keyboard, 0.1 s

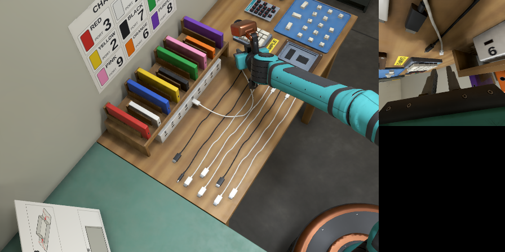R 120 1134 932, -22 56 80, -96 0 -27, 23. Camera 1199, -6 87 49, 100 6 0

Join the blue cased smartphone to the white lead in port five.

> a4 f8 w5
